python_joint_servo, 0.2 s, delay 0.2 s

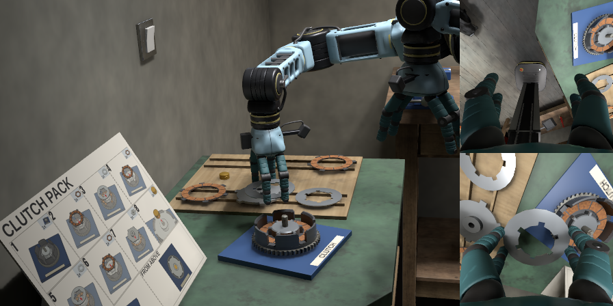R joints 54 76 -57 102 -98 90 149, 442 -402 97, 0 0 -100, 58 81 0, 94, tips 19 -55 131, 19 56 132, -19 56 132, -19 -56 133. L joints 99 2 -81 84 -82 100 -6, 405 -77 250, 0 0 -100, 0 -100 0, 112, tips 19 66 131, 19 -66 131, -19 -66 131, -19 66 131. Torso joints 737. Base. Camera 1408 483 628, -66 -68 -33, -70 71 -8
right.servo_j([0.940, 1.331, -0.994, 1.787, -1.718, 1.565, 2.606])
right.gripper.move(0.094)
right.move_thumb(0.019, -0.055, 0.131)
right.move_index(0.019, 0.056, 0.132)
right.move_middle(-0.019, 0.056, 0.132)
right.move_ring(-0.019, -0.056, 0.133)
left.servo_j([1.732, 0.039, -1.415, 1.473, -1.425, 1.747, -0.112])
left.gripper.move(0.112)
left.move_thumb(0.019, 0.066, 0.131)
left.move_index(0.019, -0.066, 0.131)
left.move_middle(-0.019, -0.066, 0.131)
left.move_ring(-0.019, 0.066, 0.131)
torso.move(0.737)
base.move(0.000, 0.000, 0.000)

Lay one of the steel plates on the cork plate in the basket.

right.servo_j([1.042, 1.046, -1.038, 1.679, -1.819, 1.657, 2.701])
right.gripper.move(0.079)
right.move_thumb(0.019, -0.045, 0.133)
right.move_index(0.019, 0.043, 0.134)
right.move_middle(-0.019, 0.042, 0.133)
right.move_ring(-0.019, -0.046, 0.134)
left.servo_j([1.732, 0.038, -1.414, 1.474, -1.425, 1.747, -0.109])
